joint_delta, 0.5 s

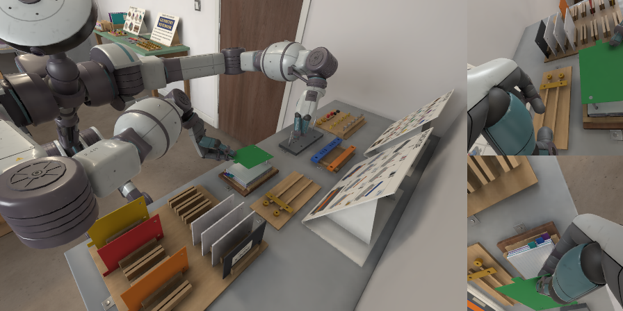R joints 128 2 -93 122 -134 84 102, 565 296 99, 87 45 -18, -23 5 -97, 0, tips 21 50 153, 25 66 155, 9 56 79. L joints 130 75 -81 87 120 -80 -54, 713 488 161, 0 0 -100, -38 93 0, 12, tips 24 -35 133, 26 -81 135, 8 -54 93. Torso joints 273. Base. Camera 948 -196 584, -47 63 -62, 77 64 6

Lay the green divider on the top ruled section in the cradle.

R492496480497477491511500t502518493i503482493m500500500 L501500501500500499501499t500500500i500500500m500499499 T499 B500500500
